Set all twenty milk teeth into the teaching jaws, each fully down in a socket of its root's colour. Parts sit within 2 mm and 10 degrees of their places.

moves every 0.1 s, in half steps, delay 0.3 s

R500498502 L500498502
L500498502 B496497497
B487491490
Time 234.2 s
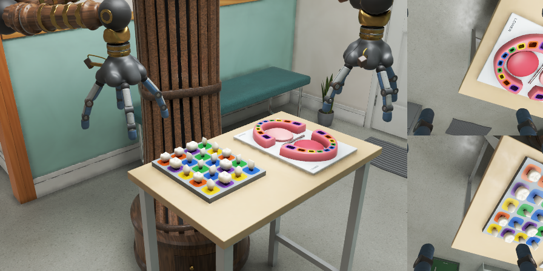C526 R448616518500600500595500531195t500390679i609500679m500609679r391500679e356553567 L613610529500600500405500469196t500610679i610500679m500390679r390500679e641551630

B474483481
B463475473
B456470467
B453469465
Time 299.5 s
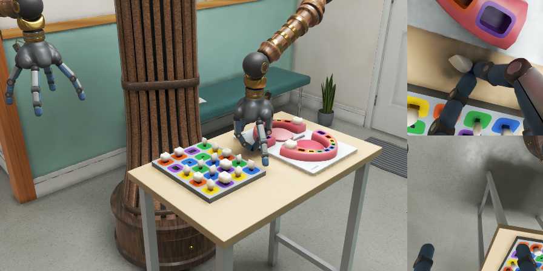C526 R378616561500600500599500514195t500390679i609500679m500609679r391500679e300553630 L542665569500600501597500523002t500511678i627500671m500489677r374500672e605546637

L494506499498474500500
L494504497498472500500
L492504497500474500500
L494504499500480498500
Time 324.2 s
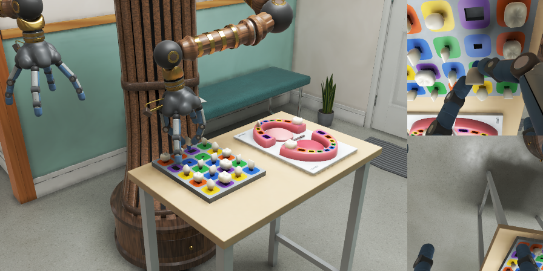C526 R378616561500600500599500514195t500390679i609500679m500609679r391500679e300553630 L489649549517599504403516518017t500518678i627500671m500482679r373500671e562563605

L504524503489498507500
L506534503491498505500
L502534502
L500530502e492512501
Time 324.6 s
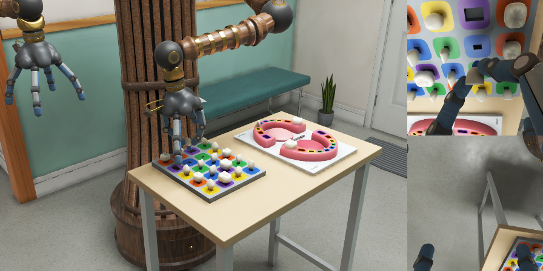C526 R378616561500600500599500514195t500390679i609500679m500609679r391500679e300553630 L489651549515599502403514517017t500518678i627500671m500482679r373500671e565566607

L500526502e492508499
L502520502e494510501
L502516502e494510503
L502514504e494508501
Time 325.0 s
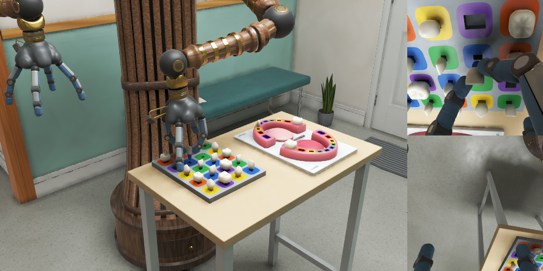C526 R378616561500600500599500514195t500390679i609500679m500609679r391500679e300553630 L489658549513599499402513516017t500518678i627500671m500482679r373500671e564569608

L500512504
L500506502
hold
hold
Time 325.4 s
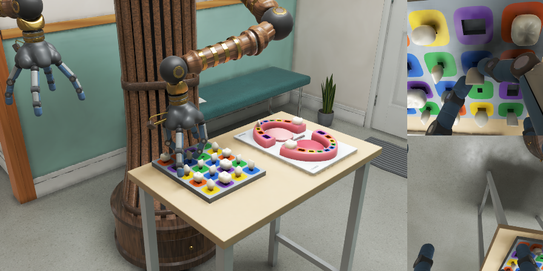C526 R378616561500600500599500514195t500390679i609500679m500609679r391500679e300553630 L489662549513599499402513516017t500518678i627500671m500482679r373500671e564571609

L502496504t500497499m500505497
L502492502t500499500m500502499
L502486502t500501500m500499500
L500480502m500498500
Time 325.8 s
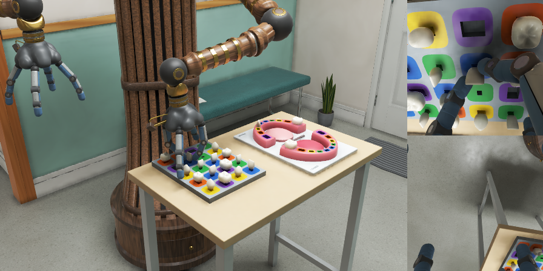C526 R378616561500600500599500514195t500390679i609500679m500609679r391500679e300553630 L489662549513599499402513516017t500518678i627500671m500482679r373500671e564571609

L500468502500508502500t500502499m500498500
L498456502500520504500t500503500m500497500e512476497
L493452505501528506500t500505500i503500498m500494500r497500498e511470493
L482456504501532506500i511500493r489500493e505474491
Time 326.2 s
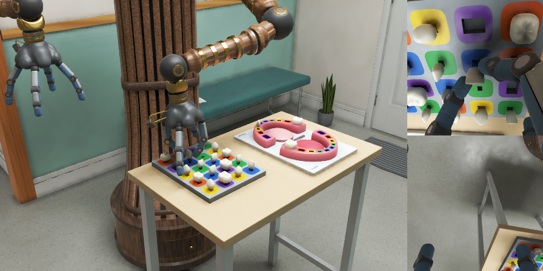C526 R378616561500600500599500514195t500390679i609500679m500609679r391500679e300553630 L489659549513599499402513517020t500520679i627500671m500480679r373500671e564570608

L470468506503534506500i514500491m500497500r486500491e493482489
L462478505503534506500i513500490r487500491e482486486
L456488505503534508500i508500493r492500493e478494487
L455496508503534508500i505500495r495500496e474498485
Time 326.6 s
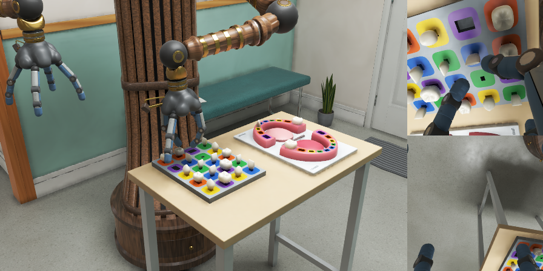C526 R378616561500600500599500514195t500390679i609500679m500609679r391500679e300553630 L485649549508600497409509541030t500525678i636500666m500475679r364500665e567563607

L457506507505534505500i504500497r496500497
L460512505503532506500r497500497
L470522506503528506500r497500497
L485526506502522504500
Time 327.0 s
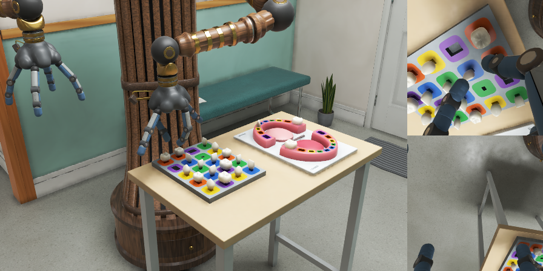C526 R378616561500600500599500514195t500390679i609500679m500609679r391500679e300553630 L474648550503600498423503564031t500525678i645500658m500475679r357500660e562562604

L494516503502512502500
hold
hold
L502498502498500500500
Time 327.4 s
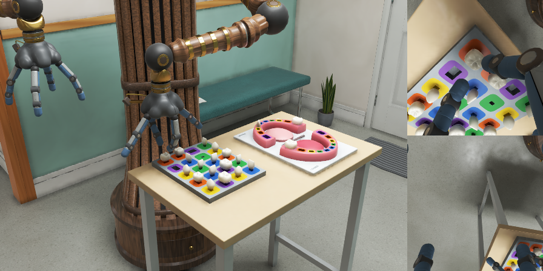C526 R378616561500600500599500514195t500390679i609500679m500609679r391500679e300553630 L470653551500600500435500576031t500525678i646500658m500475679r354500658e558564603

hold
hold
L500520504
L500538504e488518501
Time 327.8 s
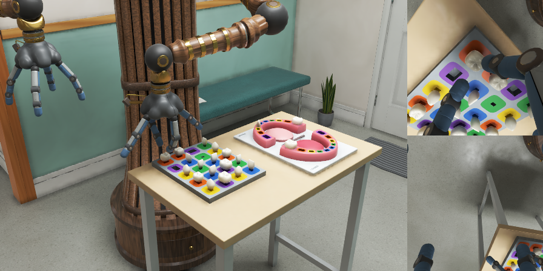C526 R378616561500600500599500514195t500390679i609500679m500609679r391500679e300553630 L470653551500600500435500576031t500525678i646500658m500475679r354500658e558564603

L500538504e488516501
L500526502e490514501
L502514502e492510501
L502504502e496504500
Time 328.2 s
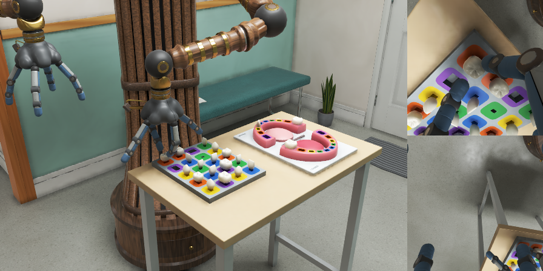C526 R378616561500600500599500514195t500390679i609500679m500609679r391500679e300553630 L470659551500600500435500576031t500525678i646500658m500475679r354500658e557566604

L502498502
hold
Lt500498501m500503500
L502500502t500496501m500506500
L502502502t500495500
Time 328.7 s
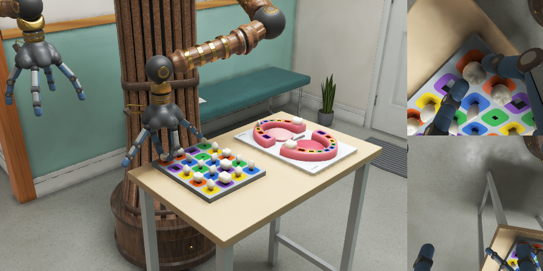C526 R378616561500600500599500514195t500390679i609500679m500609679r391500679e300553630 L470662551500600500435500576031t500525678i646500658m500475679r354500658e557568604

Lt500494500m500506500
Lt500497499m500504498
Lt500492496i497500502m500512493r504500504
L500498502t500488492i493500506m500520488r508500506
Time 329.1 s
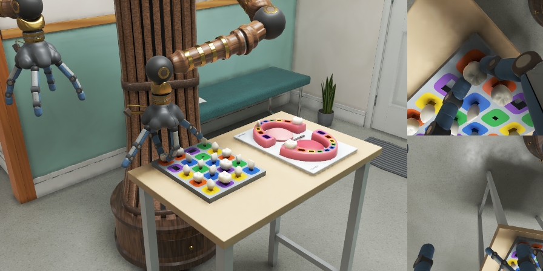C526 R378616561500600500599500514195t500390679i609500679m500609679r391500679e300553630 L470662551500600500435500576023t500521680i646500658m500479680r354500658e557568604

L500490502t500486491i492500506m500522487
L502478502t500485492i492500506r508500506
L502470504i492500506r508500506
L502466504t500486493i492500505r508500505
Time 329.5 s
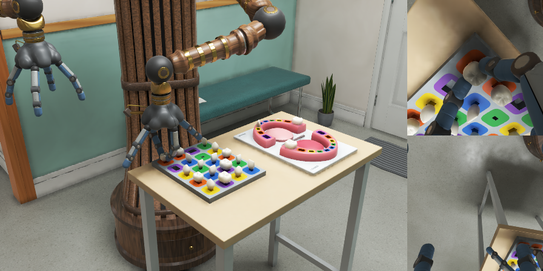C526 R378616561500600500599500514195t500390679i609500679m500609679r391500679e300553630 L469661551500600500435500576020t500520678i640500663m500480679r361500663e557568604

L500478502i492500505r508500505
Li492500505r508500505
Li492500505r508500505
L502498502i491500505r509500505
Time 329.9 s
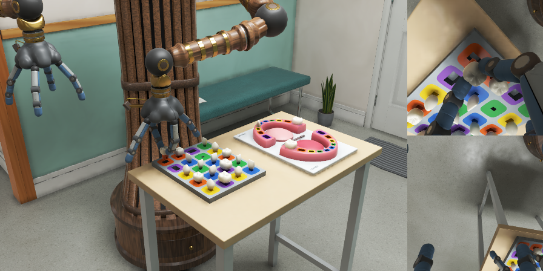C526 R378616561500600500599500514195t500390679i609500679m500609679r391500679e300553630 L470655551500600500435500576020t500520679i630500669m500480679r370500669e558566604

L502494502i492500504r508500504
L504478503500508500500e501484494
L508460503500516500500i495500502r504500502e507472493
L529444502500520500500e524466499
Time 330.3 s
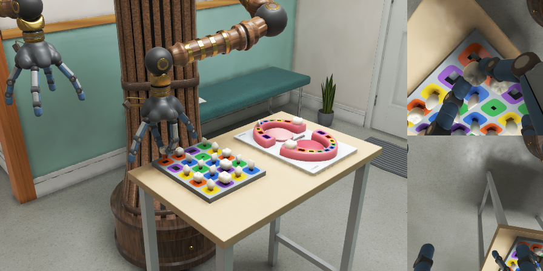C526 R378616561500600500599500514195t500390679i609500679m500609679r391500679e300553630 L470655551500600500435500576020t500520679i620500675m500480679r380500675e558566604

L553440503500524502500e545462508
L577452506500526502500e561466521
L596468506502526500500e568476532
L606484507502526500500e569482538
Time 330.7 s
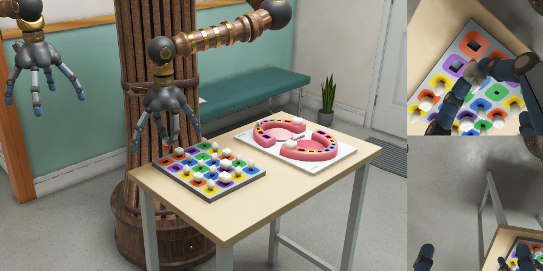C526 R377616561500600500599500514195t500390679i609500679m500609679r391500679e300553630 L474646551500600499445501584020t500520679i616500677m500480679r384500677e561560603

L606496507502526500500e568484542
L605498505500526500500e564484544
L605498505500526500500e560488547
L606498507500526500500e556488547
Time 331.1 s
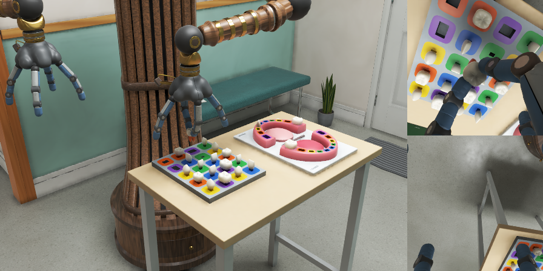C526 R378616561500600500599500514195t500390679i609500679m500609679r391500679e300553630 L495640552500600500464500593020t500520679i616500677m500480679r384500677e577554611

L606498507500526498500e552488548
L608498507502526498500e548484546
L606500507502526500500e544484545
L606500507500526500500e542486547
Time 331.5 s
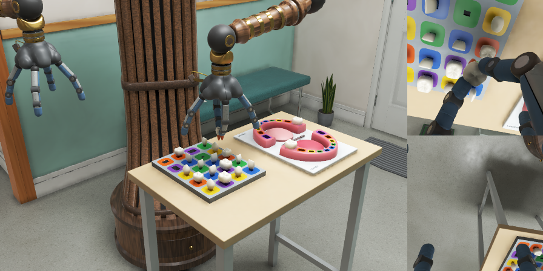C526 R378616561500600500599500514195t500390679i609500679m500609679r391500679e300553630 L518640553499600499483500599020t500520679i616500677m500480679r384500677e592551622

L606500507500526498500e538486546
L605498505500526498500e534486544
L603498505500526500500e529488541
L606500507500524500500e527492541
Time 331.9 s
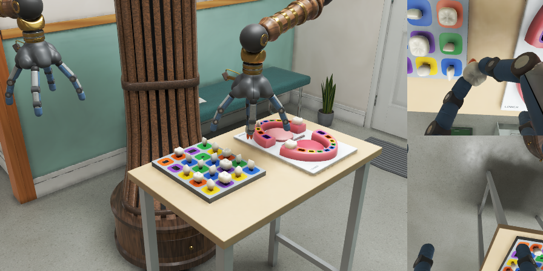C526 R378616561500600500599500514195t500390679i609500679m500609679r391500679e300553630 L541641554499600500504500600020t500520679i616500677m500480679r384500677e603547634

L604502507500526498500e523492535
L596504506500526498500e518494530
L581506506500524498500e513496523
L557510505500522500500e505502511
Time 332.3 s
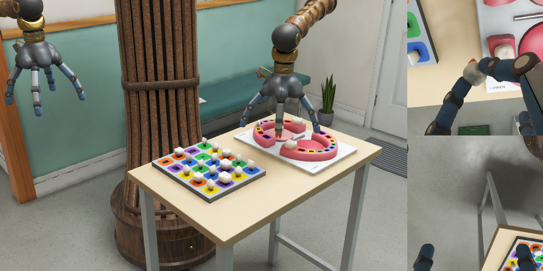C526 R378616561500600500599500514195t500390679i609500679m500609679r391500679e300553630 L567641555500600500527500596020t500520679i616500677m500480679r384500677e612544647

L534512502500518500500
L514508502500510498500
hold
L498498502
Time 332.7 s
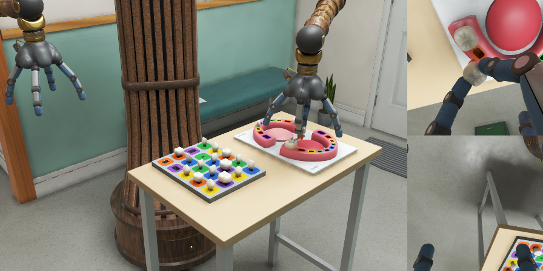C526 R378616561500600500599500514195t500390679i609500679m500609679r391500679e300553630 L580643556499600500541500591020t500520679i615500677m500480679r384500677e614543651

hold
L500498502
hold
L498504502
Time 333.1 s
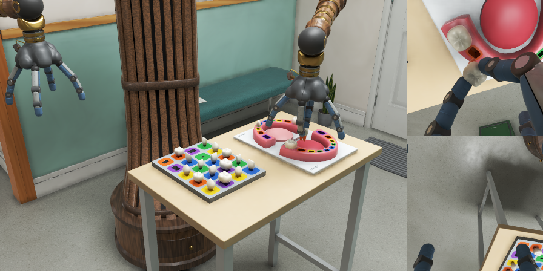C526 R378616561500600500599500514195t500390679i609500679m500609679r391500679e300553630 L581644556500600500544500590020t500520679i615500677m500480679r384500677e614544651

L496516500
L496526500
L498530502
L500530502498502500500
L500526502
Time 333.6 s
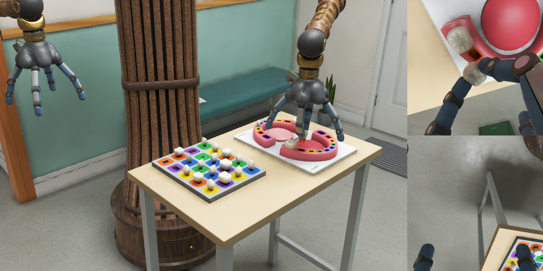C526 R378616561500600500599500514195t500390679i609500679m500609679r391500679e300553630 L581647556500600500544500590020t500520679i615500677m500480679r384500677e614546651

L500524504500500500500
L500524502e493510491
L500524502
L500526502
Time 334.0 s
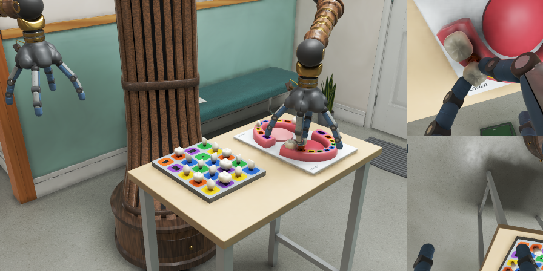C526 R378616561500600500599500514195t500390679i609500679m500609679r391500679e300553630 L581654556500600500544500590020t500520679i615500677m500480679r384500677e613550651

L498524502
hold
hold
hold
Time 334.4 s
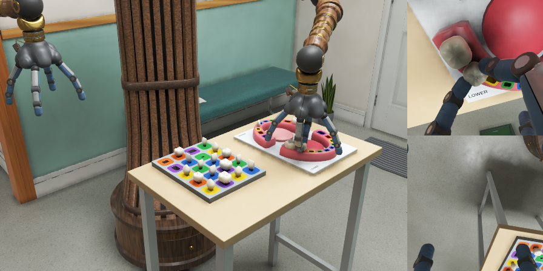C526 R378616561500600500599500514195t500390679i609500679m500609679r391500679e300553630 L581658556500600500544500590020t500520679i615500677m500480679r384500677e612552650

L500502502t500493496m499511495
L500498502t500499500m500501500
L500492502t500501500m500499500
L498484502500498500500t500501500m500498500
L490466497500490500500t500502499m500498499
L476452489500480500500t500503499m500497499e496478484
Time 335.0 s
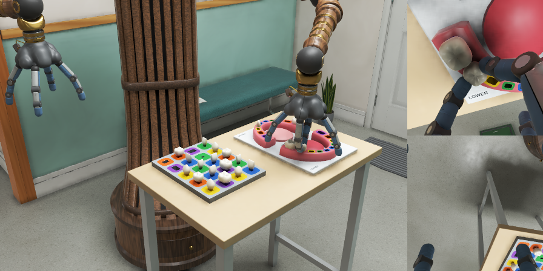C526 R378616561500600500599500514195t500390679i609500679m500609679r391500679e300553630 L581658556500600500544500590023t500521680i615500677m500479679r384500677e612552650

L454458473500472500500t500508500i513500494m500492500r488500494e483482464
L432470460500466500500t500508500i520500489m500491500r483500491e469496445
L422484455500464500500i523500486r479500487e460506437
L420492454500464500500t500503500r484500489e454512435
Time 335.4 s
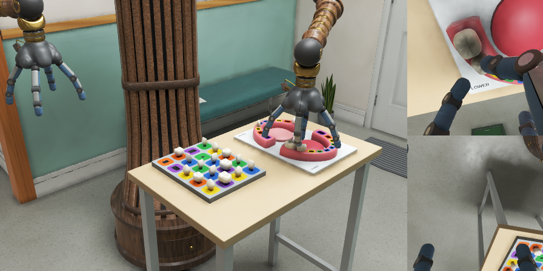C526 R378616561500600500599500514195t500390679i609500679m500609679r391500679e300553630 L576650553500600500531500595030t500525679i618500676m500476678r382500676e611548647

L420496454500464500500i511500491r487500490e450514436
L420498456500464500500i507500494r492500493e448514440
L420498456498464500500r495500496e444516439
L420498456498466500500e442512441
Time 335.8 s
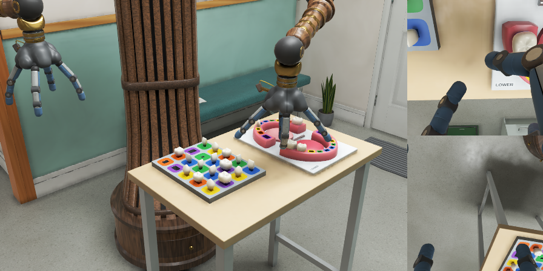C526 R378616561500600500599500514195t500390679i609500679m500609679r391500679e300553630 L558647542500600501503499600043t500531679i641500662m500469678r359500662e602550633

L420500456498466500500e438510441
L422498455498464500500e434510442
L422500455498464500500e430512444
L422504455498464500500e427514447
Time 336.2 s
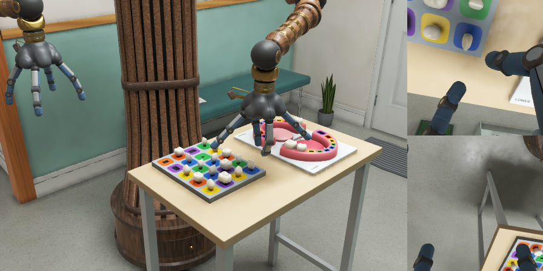C526 R378616561500600500599500514195t500390679i609500679m500609679r391500679e300553630 L543648533500600501479499598043t500531679i646500658m500469678r354500658e593552624

L426508459498464500500e425516451
L435514464498466500500e428516459
L457520475498472500500
L476522489498478500500
